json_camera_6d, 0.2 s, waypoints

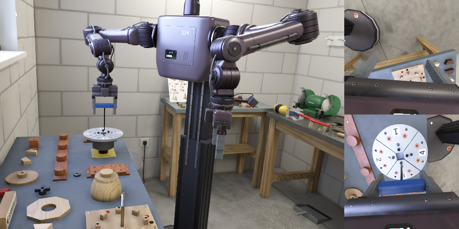R -307 -14 1345, -6 97 24, 97 0 24, 79. L 133 97 873, -7 97 24, -6 24 -97, 110. Base. Camera 552, 7 -97 -25
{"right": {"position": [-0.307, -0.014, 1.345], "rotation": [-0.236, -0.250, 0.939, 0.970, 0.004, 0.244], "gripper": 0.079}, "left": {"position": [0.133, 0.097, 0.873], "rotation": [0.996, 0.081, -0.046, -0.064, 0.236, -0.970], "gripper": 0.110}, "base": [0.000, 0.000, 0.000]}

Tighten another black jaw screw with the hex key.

{"right": {"position": [-0.306, -0.017, 1.346], "rotation": [-0.651, -0.226, 0.725, 0.757, -0.114, 0.644], "gripper": 0.069}, "left": {"position": [0.133, 0.098, 0.873], "rotation": [0.996, 0.081, -0.046, -0.064, 0.236, -0.970], "gripper": 0.110}, "base": [0.000, 0.000, 0.000]}
